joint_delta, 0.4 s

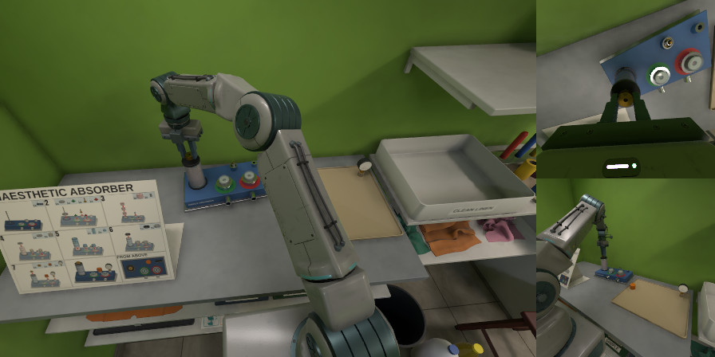R joints -12 52 34 60 -27 76 -123, 636 304 189, -1 0 -100, -26 -97 1, 25. Torso joints 592. Base. Camera 2 139 723, 67 -10 -73, -15 -99 0

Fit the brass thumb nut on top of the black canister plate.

R500501499504499496501475 B500500500
